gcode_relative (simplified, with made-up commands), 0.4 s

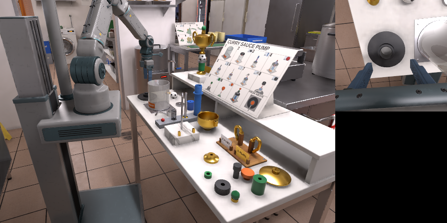R 340 433 135, 0 -1 -100, 21 -98 1, 77. Base. Camera 211 -935 527, 17 90 -41, 98 -18 0

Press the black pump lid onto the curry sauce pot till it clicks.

G91 G1 X-1.6 Y8.8 Z-59.4 A0.1 B-0.1 C0.5 S77.0
